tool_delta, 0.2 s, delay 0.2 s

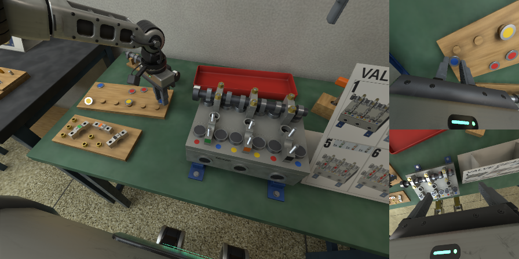R 279 112 296, 0 100 0, 97 0 -25, 110. L -112 419 442, 0 100 1, -69 0 72, 27. Base. Head 14 53. Camera 462, 0 80 60, 100 0 0

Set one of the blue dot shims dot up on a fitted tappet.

R500500500 L514466423500500527474 B500500500
